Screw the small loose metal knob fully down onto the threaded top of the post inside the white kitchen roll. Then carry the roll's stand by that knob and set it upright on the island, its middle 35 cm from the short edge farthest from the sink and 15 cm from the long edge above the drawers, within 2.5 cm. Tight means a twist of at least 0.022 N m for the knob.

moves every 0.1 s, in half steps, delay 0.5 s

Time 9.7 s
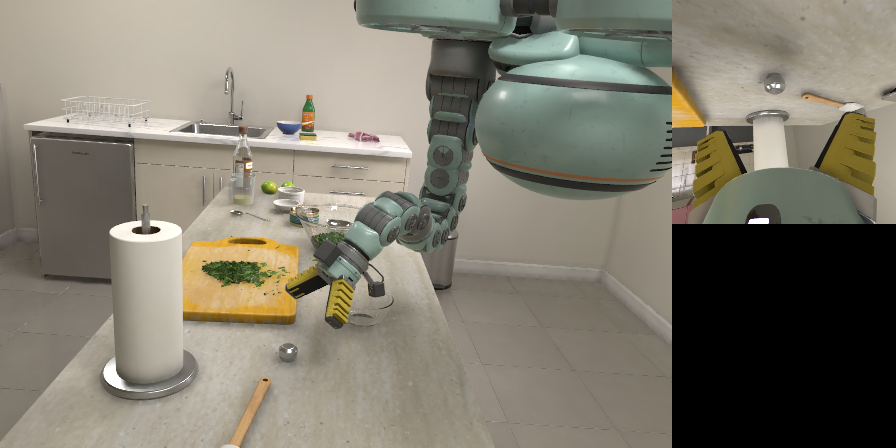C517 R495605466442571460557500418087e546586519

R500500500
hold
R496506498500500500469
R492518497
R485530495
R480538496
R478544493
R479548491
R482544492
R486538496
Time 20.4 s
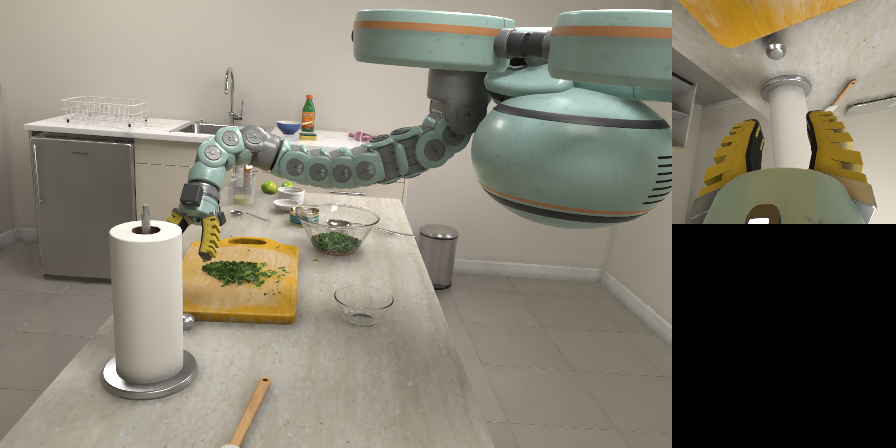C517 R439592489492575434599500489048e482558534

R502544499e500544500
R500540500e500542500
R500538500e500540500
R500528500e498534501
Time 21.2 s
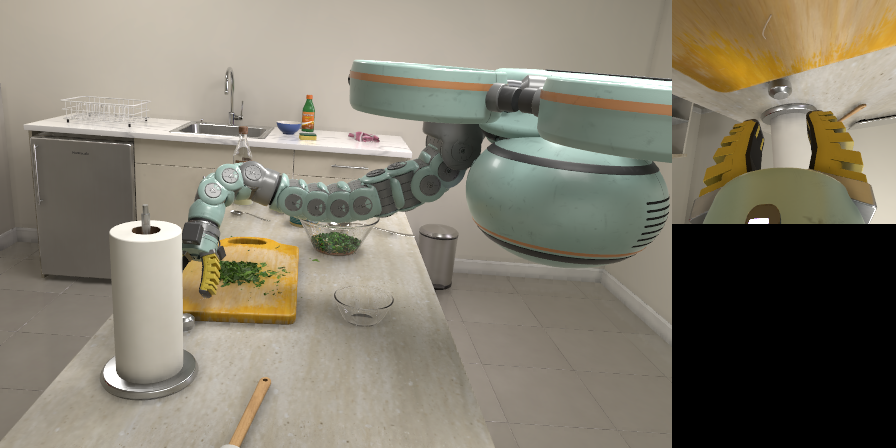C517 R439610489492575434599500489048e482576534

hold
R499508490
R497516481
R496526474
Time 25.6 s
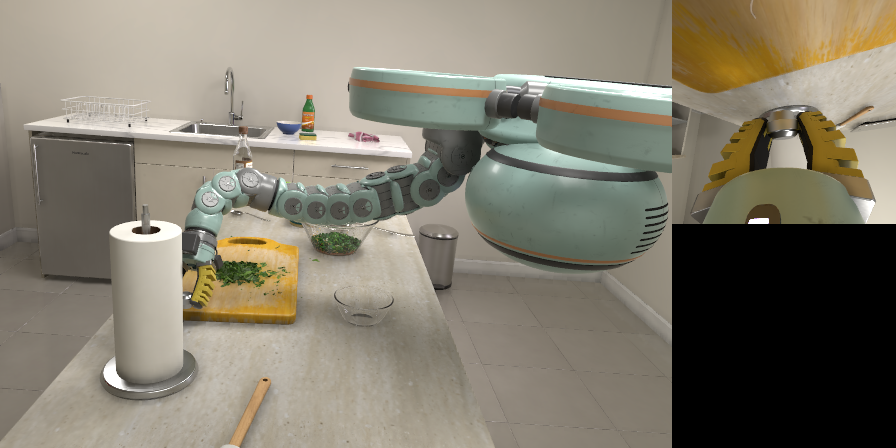C517 R438611484492575434599501488029e481577531

R500456500e500456500
R500456500e500456500
R502456499e500454500
R500452500e500452500
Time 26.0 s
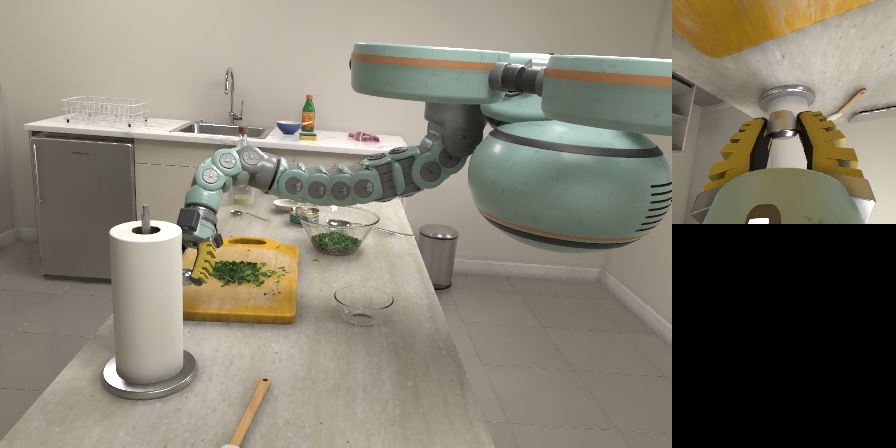C517 R438600484492575434599500489029e481567531

R498452501e500452500
R500458500e500456500
R502466499e502460499
R500478500e500472500
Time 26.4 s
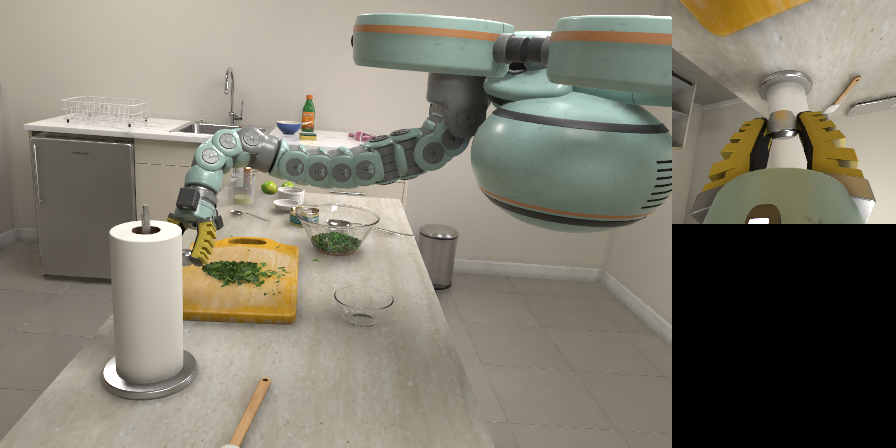C517 R438590484492575434599500488029e481557531

hold
hold
R503490492500514500500
R504476483500526500500
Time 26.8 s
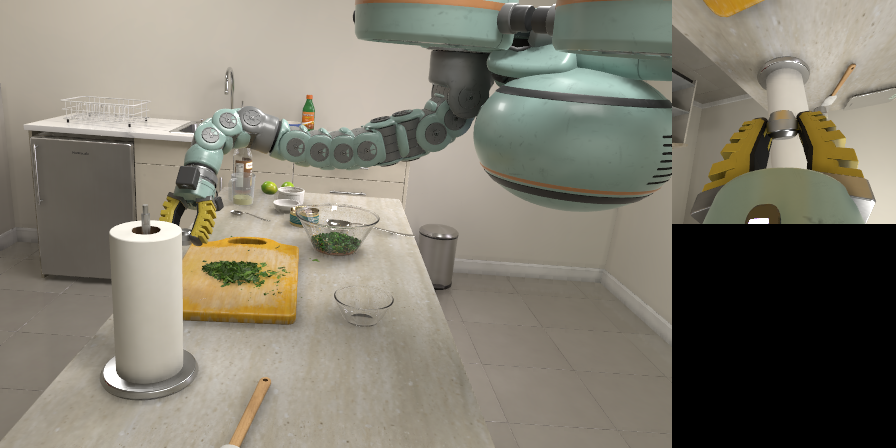C517 R438581484492575434599500488029e481548531

R508462469499532498500
R510450462497532500500
R511434451498532501500
R513426444500532500500
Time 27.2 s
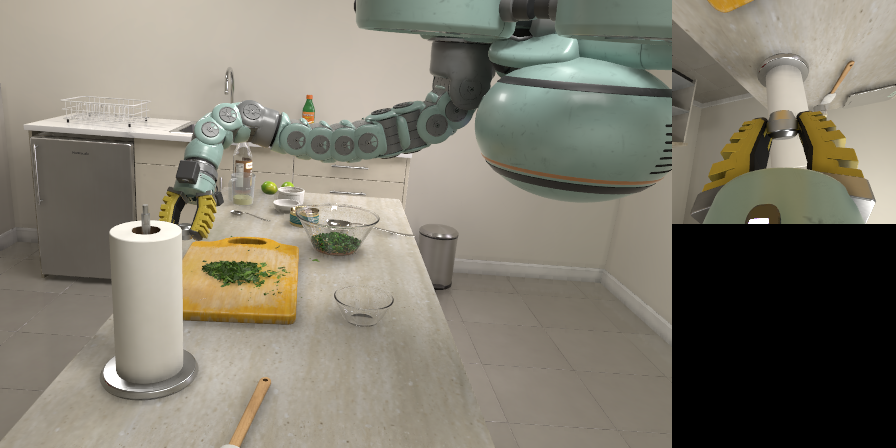C517 R438579484492575434599500488029e481544531

R509418437500532500500
R509422434500532500500
R507436431500532500500
R503446432498532501500
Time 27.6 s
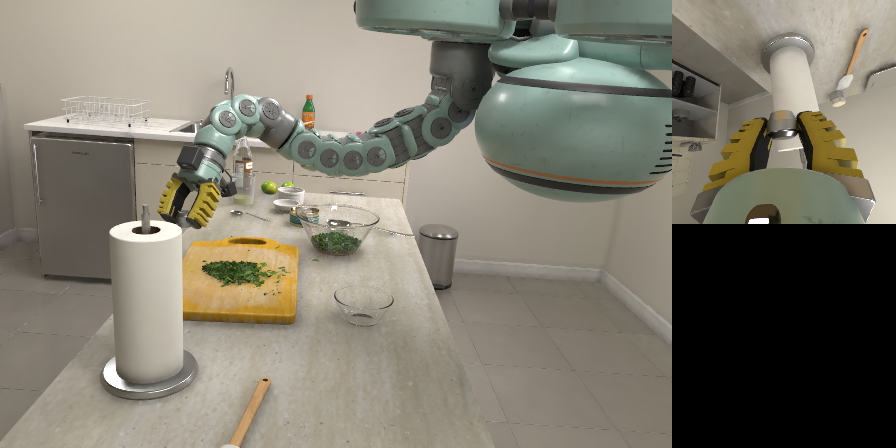C517 R440571478477574437594500466029e486548526

R499460440500532500500
R501470452500532503500
R500480466500532503500
R500492482498530501500
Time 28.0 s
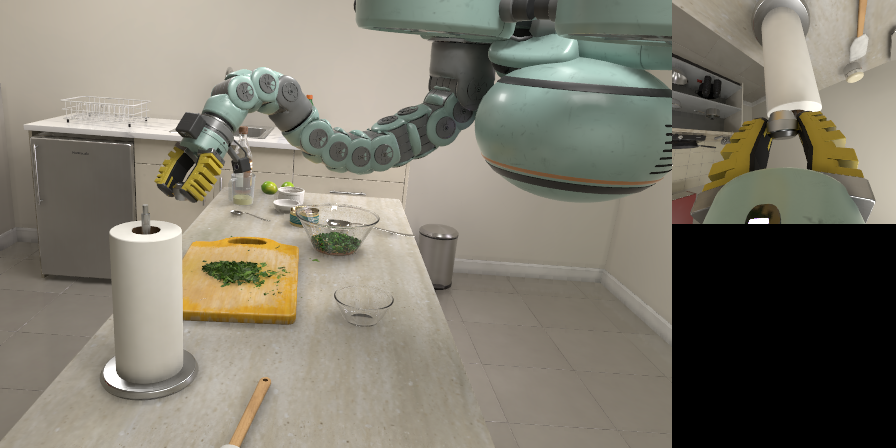C517 R442555465464574443584500446029e490540514

R498496491500520500500
hold
hold
hold
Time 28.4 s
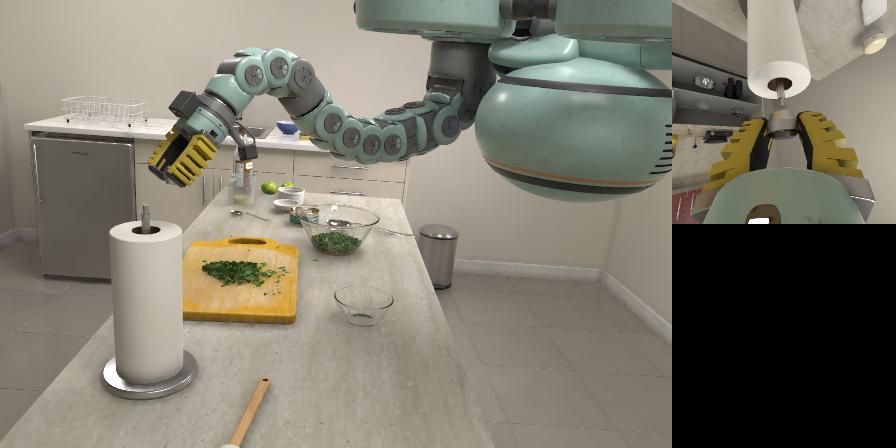C517 R442547453451573452570500429029e495531500

hold
R493502495498500501500
R484504490
R477508485
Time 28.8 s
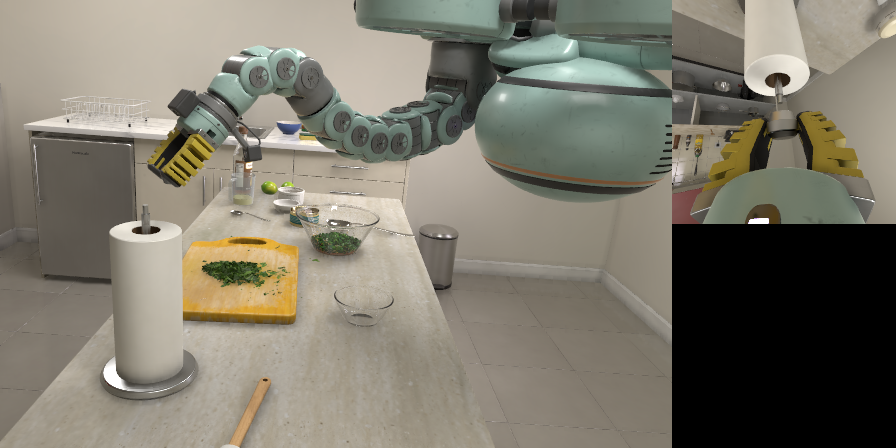C517 R442547451446573458561500421029e498530494

R474510485
R474516485500500503500
R476516487
R484522490
R490520495498502501500
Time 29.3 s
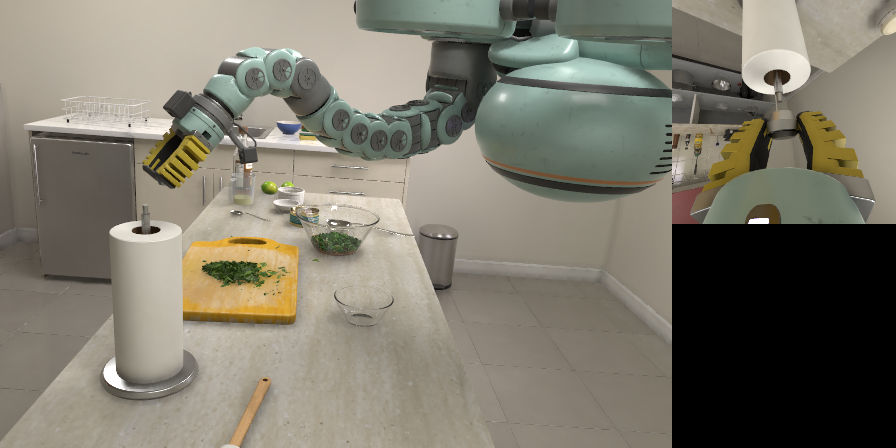C517 R439547450446573458561500421029e497529494

R496516498
R497510497498500501500
R499504498
hold
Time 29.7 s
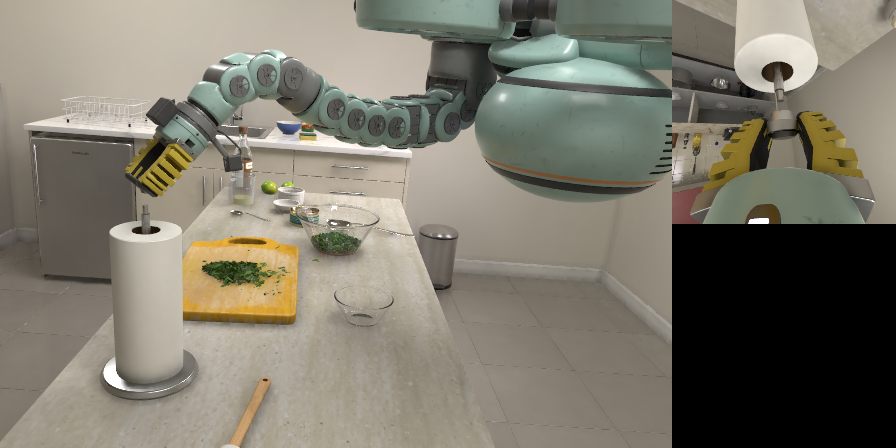C517 R434550447445572458561500421029e495525493

hold
hold
hold
R500504500
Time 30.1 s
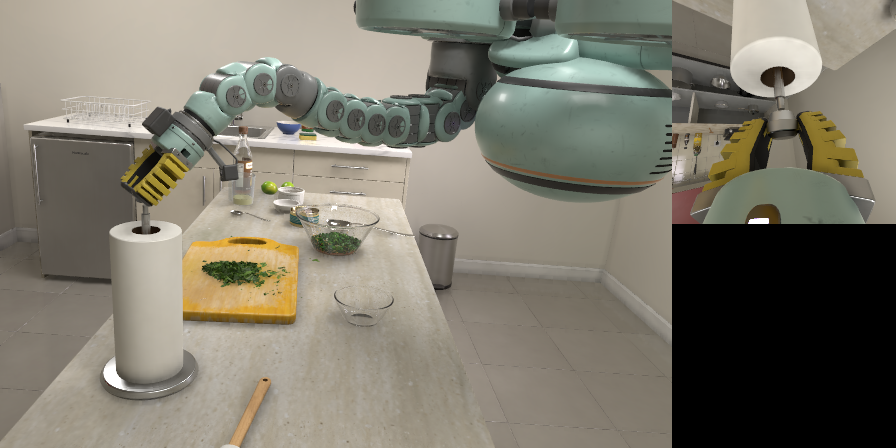C517 R433553446444571458561500420029e495526492

R501506502
R501508502
hold
R500504500
R500504500
hold
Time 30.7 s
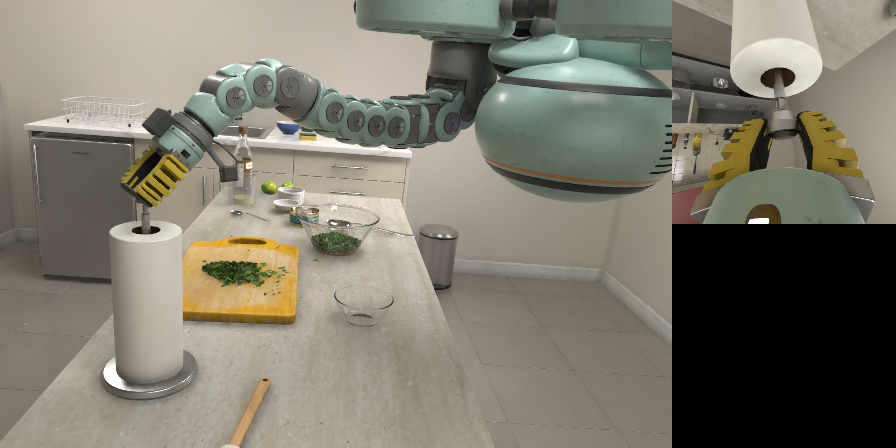C517 R433553446444571458561500421029e495526493

R499506498
hold
R499506498
hold
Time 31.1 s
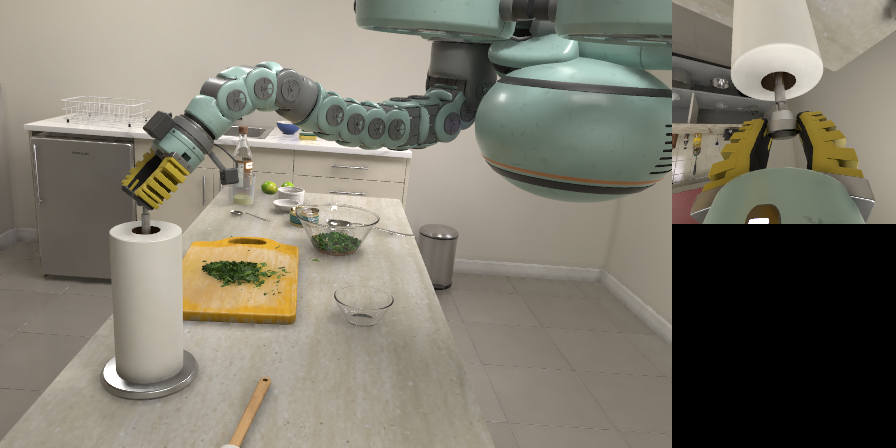C517 R433554447444571457561500420029e495527493

R499500498
R500500500
R501502502500498500500
R501502502500488500500
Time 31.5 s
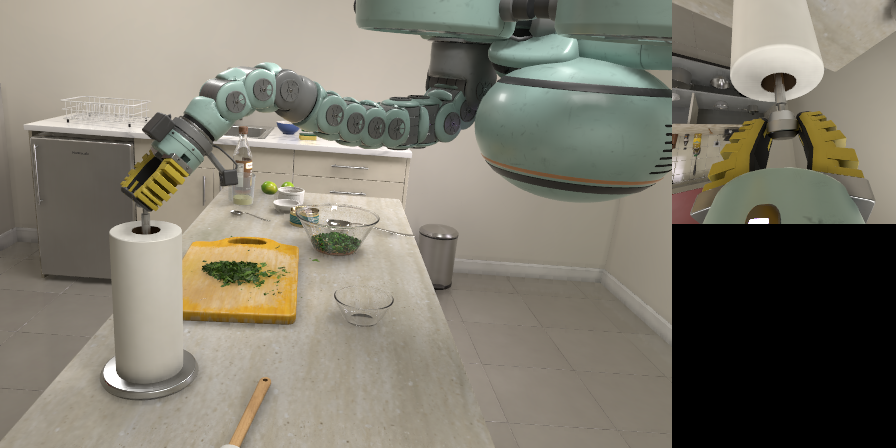C517 R433555446444571458561500420029e495527493

R501502502500474500500
R501502502500466500500
R501502502499468498500
R501502502500478500500
